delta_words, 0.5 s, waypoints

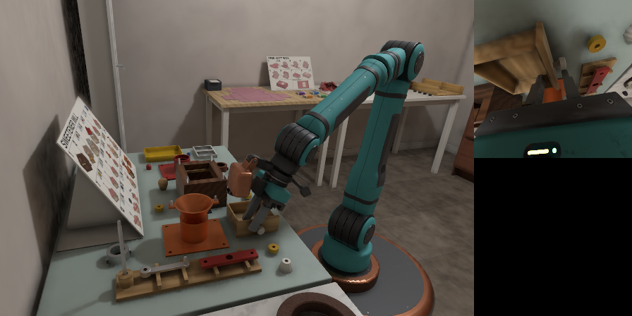R 53 466 690, -44 88 -15, 32 0 -95, 34. Base. Camera 506, 2 39 92, 100 -4 0

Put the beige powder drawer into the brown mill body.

R down 4 tipright 1 close 34 B500500500
